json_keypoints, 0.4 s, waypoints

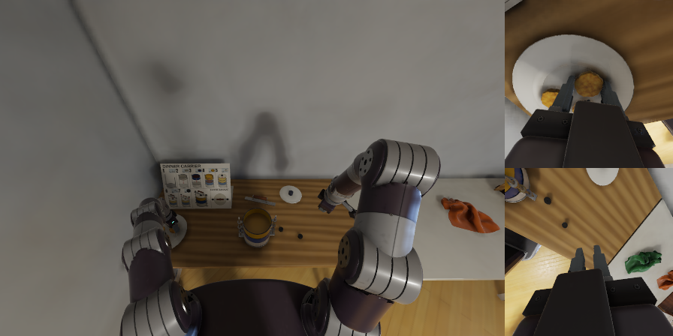R 438 -325 313, 28 -10 -95, 71 -65 28, 20. L 497 451 23, -1 -1 -100, -54 -84 2, 51. Base. Camera 25 -1 956, 72 -1 -70, -2 -100 0
{"right": {"points": [403.9, -313.6, 427.3, 423.5, -312.6, 307.2, 451.8, -338.4, 318.3]}, "left": {"points": [498.1, 451.8, 142.9, 477.4, 420.7, 23.5, 515.6, 480.5, 22.4]}, "base": [0.0, 0.0, 0.000]}

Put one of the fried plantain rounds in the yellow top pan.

{"right": {"points": [404.0, -313.2, 427.4, 423.6, -312.2, 307.3, 451.8, -338.0, 318.3]}, "left": {"points": [495.0, 435.1, 203.3, 476.8, 404.3, 83.7, 510.8, 463.9, 82.8]}}
